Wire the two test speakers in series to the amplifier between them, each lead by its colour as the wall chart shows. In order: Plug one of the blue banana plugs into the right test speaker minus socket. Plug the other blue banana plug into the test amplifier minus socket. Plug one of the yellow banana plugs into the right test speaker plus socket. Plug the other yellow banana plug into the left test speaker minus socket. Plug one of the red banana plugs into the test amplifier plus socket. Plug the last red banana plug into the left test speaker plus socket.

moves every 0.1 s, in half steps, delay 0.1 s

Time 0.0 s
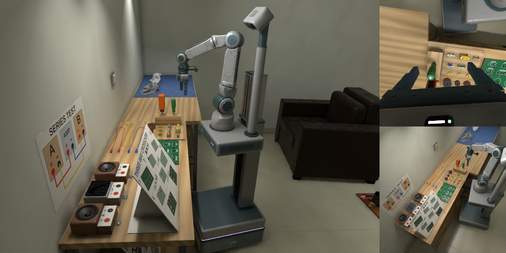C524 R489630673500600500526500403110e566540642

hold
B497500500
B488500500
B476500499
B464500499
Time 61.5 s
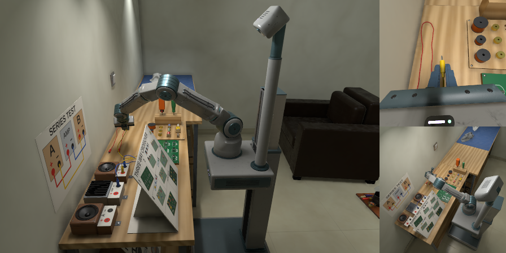C524 R403667599490578562598498518011e477579530

R507486365465496491500e532460504
R508488363463496490500e526470505
R508490363463496490500e520478503
R508490363465496491500
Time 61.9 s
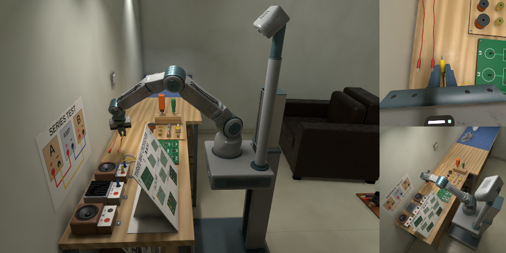C524 R405664571495591541597496522011e484570530

R510490364465496491500
R510492364465496491500
R510494364465496491500
R510496362463496490500e498504493
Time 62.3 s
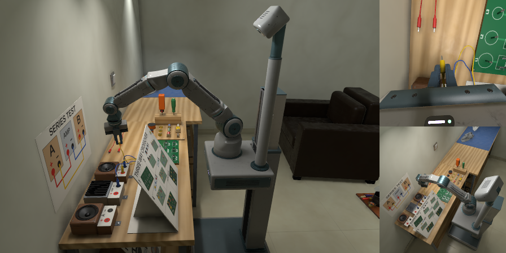C524 R408661542500598518596495527011e487567530

R510498362463496490500
R510498362465494491500
R510500362465496491500
R512500362465496491500
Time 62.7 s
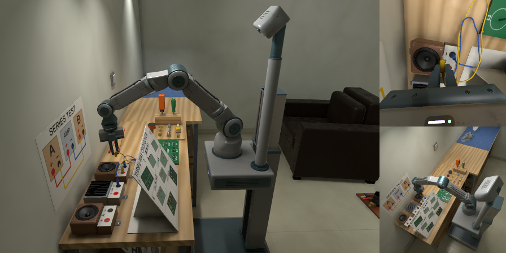C524 R411660513507600493595495532011e486568528

R512502362465496491500
R514504365465496491500e482526483
R516508365465496491500e480530480
R516508365465496493500e480532480
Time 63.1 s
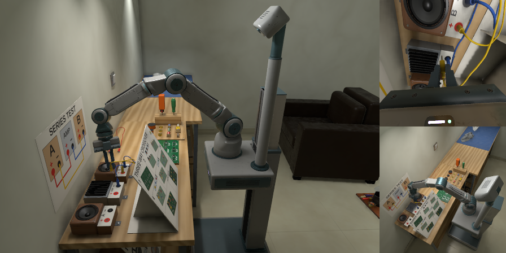C524 R414661485515594470593496536011e483573526

R517512368469498494500
R520518373475498493500
R524526386483498495500
R526530405490500497500
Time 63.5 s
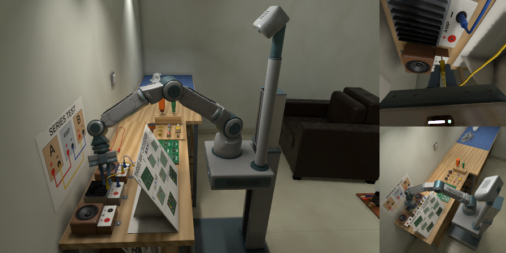C524 R419663457522585451592499539011e479580520

R522528440
R519522470498500501500
R510514492
hold
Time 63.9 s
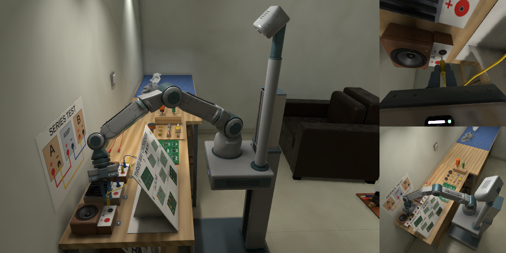C524 R424669442523582448592500540011e478584515

hold
hold
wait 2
R498500501497500497500
R498500501493500494500
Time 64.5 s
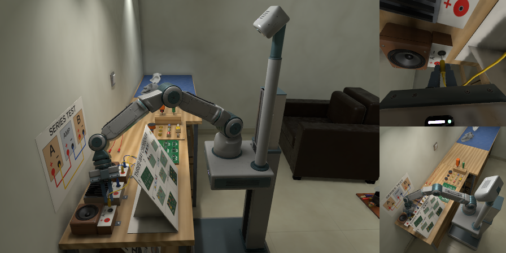C524 R424669442522582447592500540011e478584515

R498504501493500494500
R501506502495500495500
R502508501497500497500
R500510500
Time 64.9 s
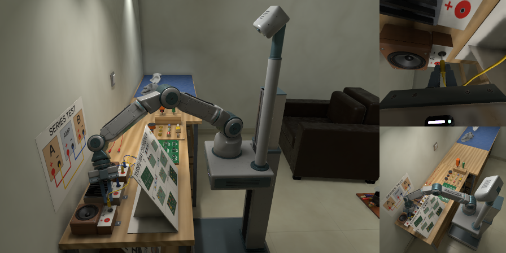C524 R424670443526579444592498540011e476586517

R500512500
R500512500
R499512502
R499512502
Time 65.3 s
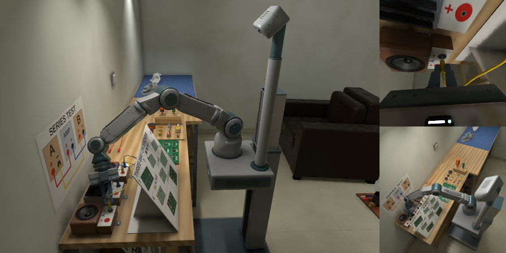C524 R424672442526578444592498540011e475588517

R499516502
R500518500
R500516500
R500518500
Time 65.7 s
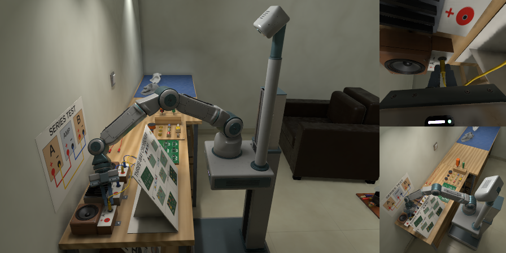C524 R424674443526578443592498540011e475589517

R500522500
R500526500
R500528500
R502528501
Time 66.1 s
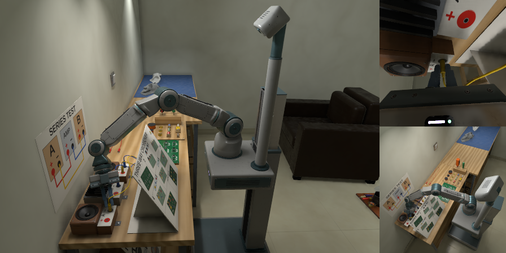C524 R424675443526578443592498540011e474590517

R502532501
R502536501
R498502499500500500500
R498500499504500499500
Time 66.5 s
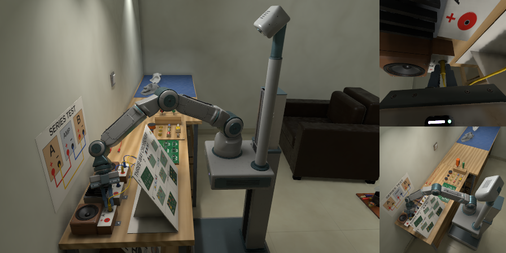C524 R424676442526577441592499540011e473590518

hold
R500500500
hold
hold
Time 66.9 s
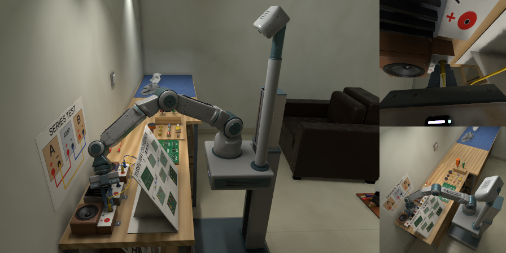C524 R424676442526578443592498540011e474590517

R501500502502500501500
R501498502
hold
hold
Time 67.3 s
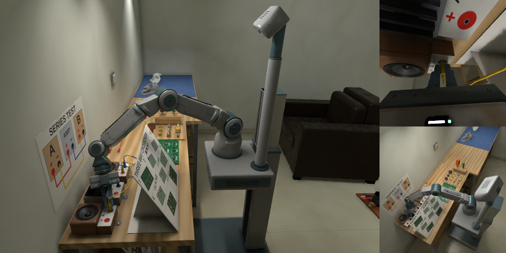C524 R424676442526578443592499540011e474589517

R499498502502500499510
R499498502502500499508
R502498501500500500500
hold
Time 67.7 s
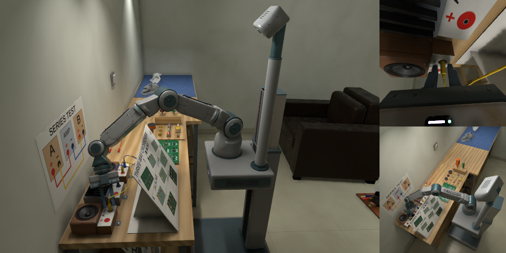C524 R424676443526578444592498539019e474589517

hold
hold
R498490508
R496476522
R493462548
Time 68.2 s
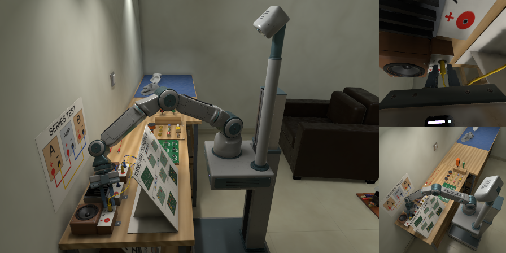C524 R424675443526578443592498539019e474589517

R491454572501506498500
R488456596505524489500
R485462610508544477500
R482472611509564465500e523454544
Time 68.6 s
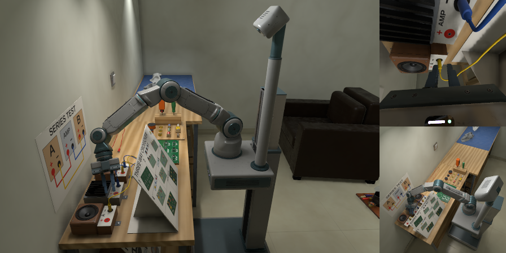C524 R422667457524578443595495532019e477580526

R482482605511578459500
R482488599510584455500
R480490598506586454500
R478492598502586453500
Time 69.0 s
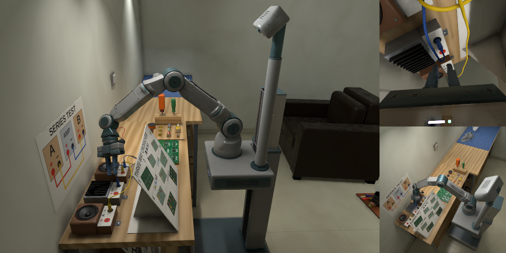C524 R418662480513577438592467479019e482571535

R478496598500586452500
R478498598497584449500
R476500597493584448520
R474500597489582449500e497500526
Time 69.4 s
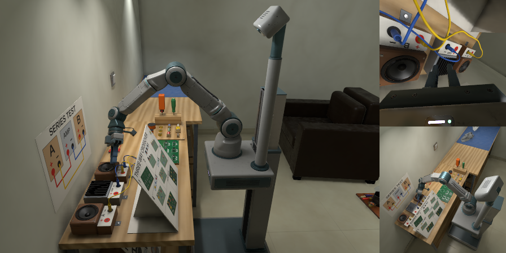C524 R413661500500575434545441433019e484567542

R474502597486582451500
R472504596483582448500
R470506597481580447500
R468510595477578448500
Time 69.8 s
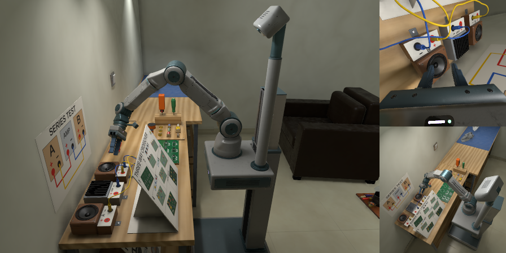C524 R407661521487571431476430432039e483568548

R469510593475578448500
R468512595471578447500
R467514593467576447500
R465520592465576447500e474538536
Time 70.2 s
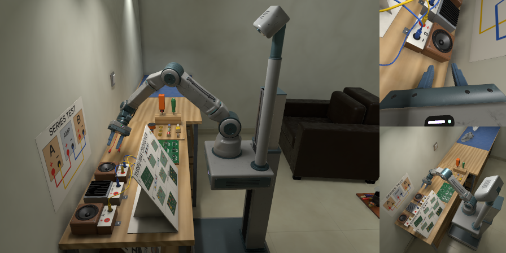C524 R400663541474566430422443475039e479572556

R461522591462574448500
R458532592462568450500
R457542596463560455500
R461556583473542468500
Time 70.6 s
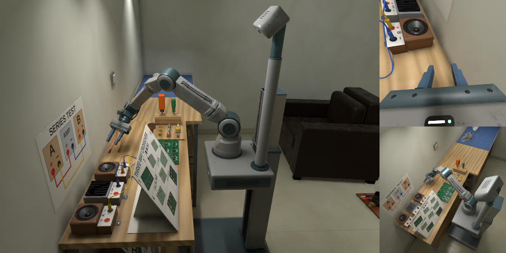C524 R391668561461560430408479533039e473582566

R467562561486524484500
R479554534493510494500
R490538514
R498518501
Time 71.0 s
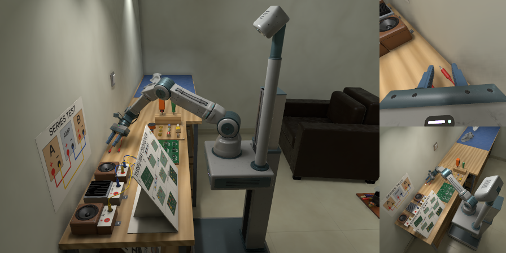C524 R384680575457557431415500553039e468596575

hold
hold
R500502500502500501493
R499504498502498501500
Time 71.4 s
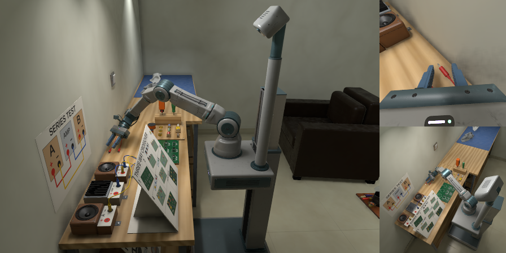C524 R383683575456557431415500553039e467598576

R497508495
R495510495500498500500
R495510495500498500500
R497510495500498500500
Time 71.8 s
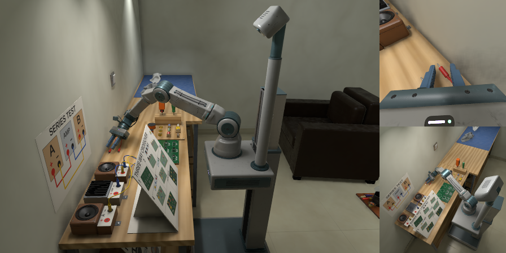C524 R383684574457558430415500552032e467599576

R499510498
R499510498
R498512499
R498512499500498500500
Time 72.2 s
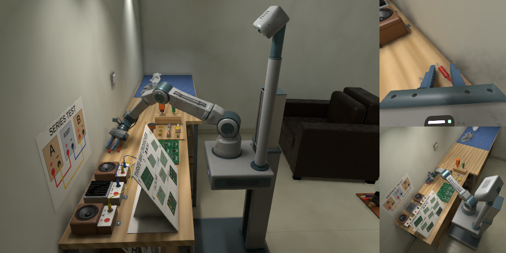C524 R382687573458558430414500552032e466601576

R500512500
R500510500
R500512500
R500512500e495510495
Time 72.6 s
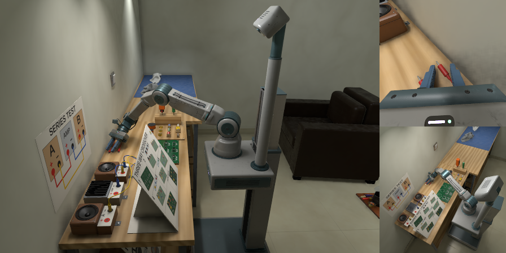C524 R382689573458558430414500551032e465603576

R500500500
hold
hold
hold
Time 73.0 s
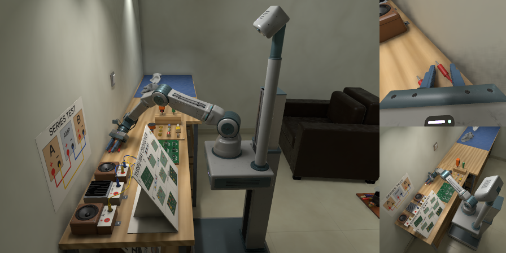C524 R382689573458557430414500551032e465604576

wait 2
R500500500500500500468
R502500499
hold
R500500500
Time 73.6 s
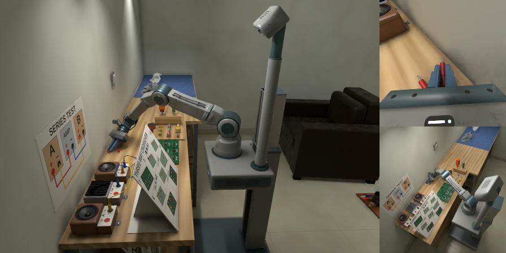C524 R382689573458558430414500551011e465604576

hold
hold
R502486499
R505470495
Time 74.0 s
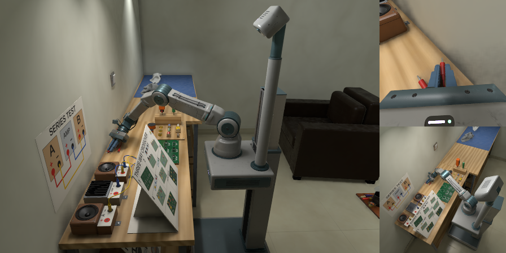C524 R382689573458558430414500551011e465604576

R512444487
R519422476503496503500
R531408461513482514500
R541404447524466527500
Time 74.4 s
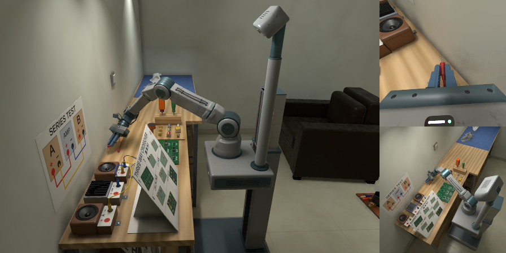C524 R385676570458558430413497549011e468594573

R543414439533448540500
R543428439538436550500
R542438435538428552500
R542444430538426552500
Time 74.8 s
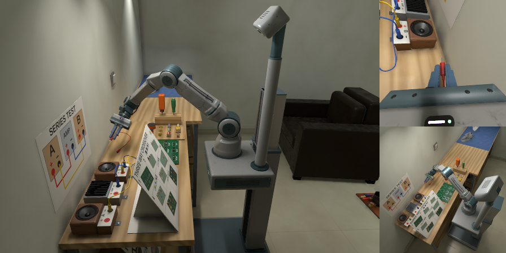C524 R395659557466563430409460508011e477576564

R541450426535426553500
R539456424532424552500
R538462419528422551500
R537468417526422550500
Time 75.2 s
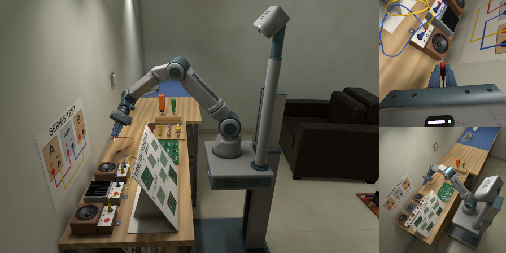C524 R404649541478570432442434451011e486565557

R536474412523422552500
R532482411519420551500
R529490408518420548500
R527496408516418548500
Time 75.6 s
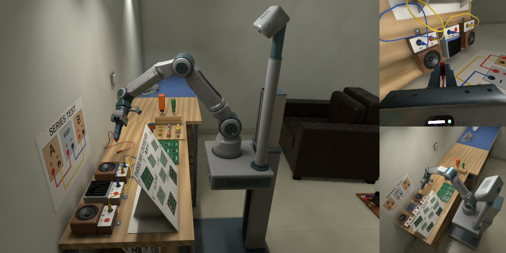C524 R412644523490574434506434425011e493559551

R525502407512418549500e503500468
R523510407508416548500
R519520406506416545500
R516526409504416545500
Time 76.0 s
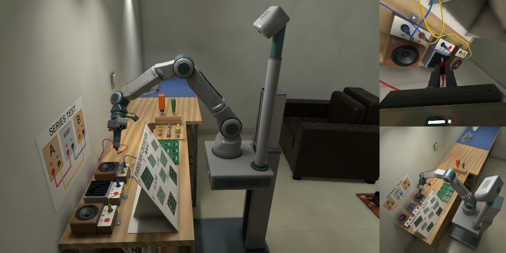C524 R417645503503578438569454445011e493559545

R513532412500416546500
R511540412496414545500
R509550413495414542500
R508560415493420540500
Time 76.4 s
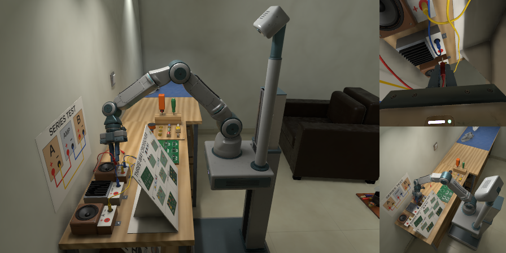C524 R420653484514581443599483500011e487564540

R508568425492440529500
R507568442495464517500e467544468
R507554465498482508500e480530476
R507536483e489516487
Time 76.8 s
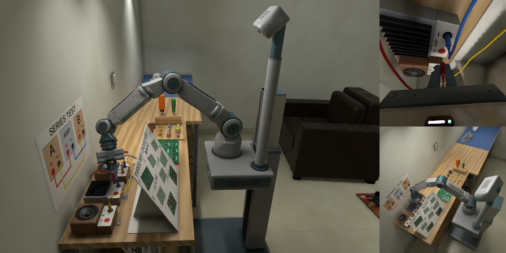C524 R422667469521582447592501539011e479575533

R503516497
hold
hold
R502500501
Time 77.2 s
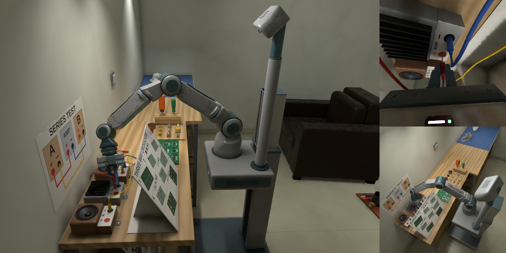C524 R422670468521582447592502540011e477577531

R502502501
R501506498
R501508498
R500510500
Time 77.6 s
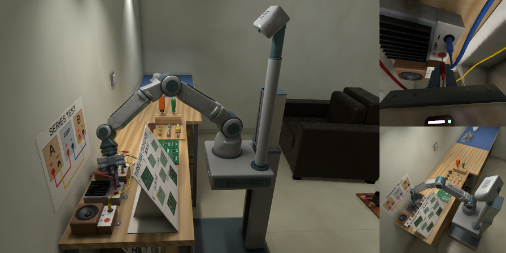C524 R423671468521582447592502540011e477577531

R502510501
R500510500
R500510500
R500512500
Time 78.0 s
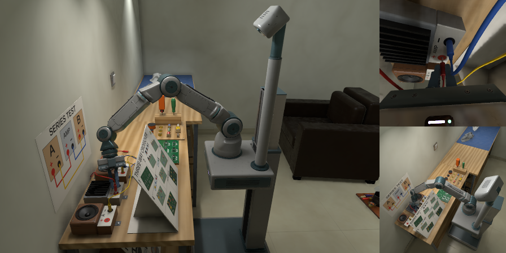C524 R423673468521582447592502539011e477578531

R501512502
R501514502
R501516502
R502518501
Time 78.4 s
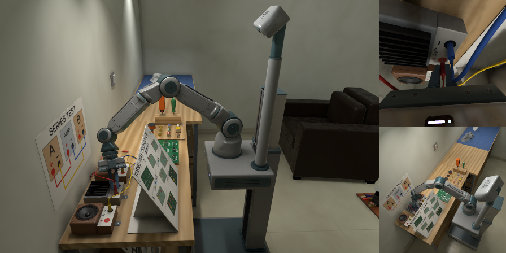C524 R422675468521582446592502539011e476579532

R502518501
R502524501
R502528501
R502530501
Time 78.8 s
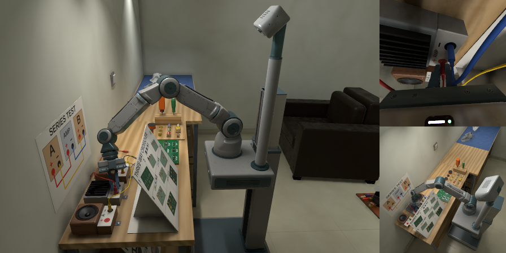C524 R422676468521581445592503539011e475580532

R502534501
R502530501
R500502500502500501500
hold
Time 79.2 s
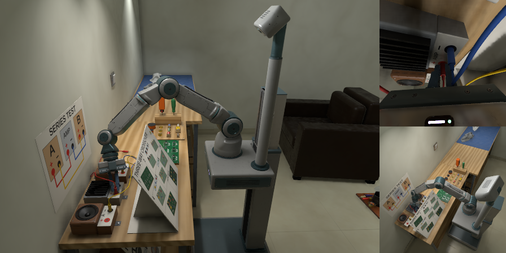C524 R422677468521581445592502539011e474581532

hold
hold
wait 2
R502500499502500501500
hold
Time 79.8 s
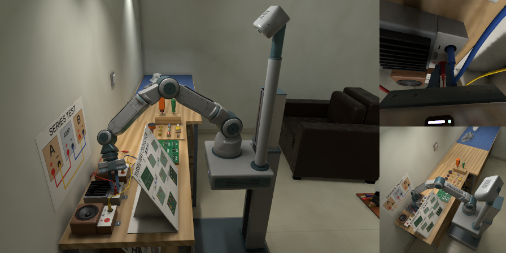C524 R422677468522581446592502540011e475581532

hold
R502498501500500500510
R502498501500500500508
R500500500
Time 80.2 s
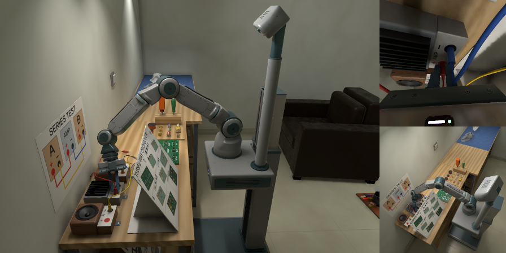C524 R423677468521582446592502539021e475580532

hold
hold
hold
R500488506
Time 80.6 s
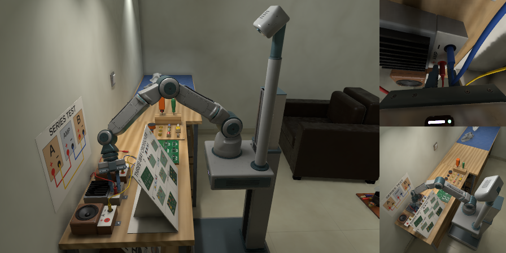C524 R423677468521582446592502539019e475580532

R501472513
R505448528
R509432544502502499500
R514418562508510494500
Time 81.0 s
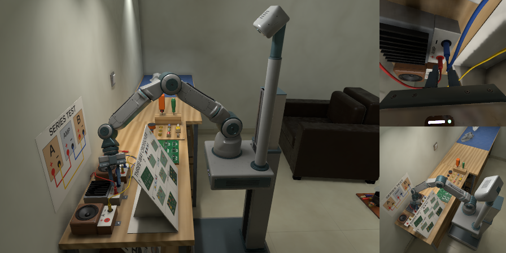C524 R423669472521582446592502539019e477576534

R516414577513520489500
R517418590519534482500
R515426597525544476500
R513436605530550475500
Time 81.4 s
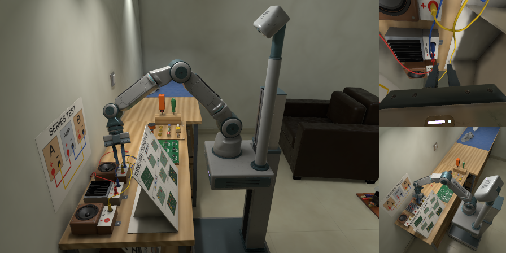C524 R426652489519586452597490520019e488564539

R509448612531554477500
R503460619530556479500e536474506
R498472624530556481531
R491488624530556481500
